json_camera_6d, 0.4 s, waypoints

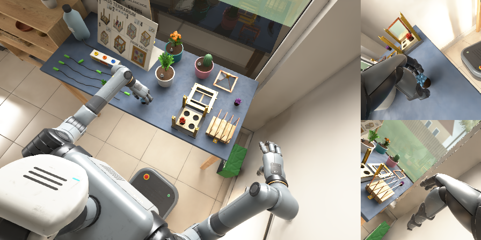R 323 154 766, 12 6 99, 19 -98 4, 96, tips 17 -13 122, 29 106 123, 6 107 125, -18 107 121. L -221 -120 1139, -3 34 94, -91 -39 11, 50, tips 17 -14 124, 27 -80 125, 6 -80 125, -13 -40 66. Base. Camera 1924, 3 -34 -94
{"right": {"position": [0.323, 0.154, 0.766], "rotation": [-0.974, -0.184, 0.131, 0.190, -0.981, 0.038], "gripper": 0.096, "thumb": [0.017, -0.013, 0.122], "index": [0.029, 0.106, 0.123], "middle": [0.006, 0.107, 0.125], "ring": [-0.018, 0.107, 0.121]}, "left": {"position": [-0.221, -0.120, 1.139], "rotation": [-0.404, 0.857, -0.318, -0.914, -0.389, 0.113], "gripper": 0.050, "thumb": [0.017, -0.014, 0.124], "index": [0.027, -0.080, 0.125], "middle": [0.006, -0.080, 0.125], "ring": [-0.013, -0.040, 0.066]}, "base": [0.000, 0.000, 0.000]}

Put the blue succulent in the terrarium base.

{"right": {"position": [0.323, 0.154, 0.766], "rotation": [-0.974, -0.184, 0.131, 0.190, -0.981, 0.038], "gripper": 0.096, "thumb": [0.017, -0.013, 0.122], "index": [0.029, 0.106, 0.124], "middle": [0.006, 0.107, 0.125], "ring": [-0.018, 0.107, 0.121]}, "left": {"position": [-0.221, -0.120, 1.141], "rotation": [-0.404, 0.858, -0.317, -0.914, -0.389, 0.112], "gripper": 0.040, "thumb": [0.017, -0.019, 0.124], "index": [0.027, -0.075, 0.125], "middle": [0.006, -0.075, 0.125], "ring": [-0.013, -0.040, 0.066]}, "base": [0.000, 0.000, 0.000]}
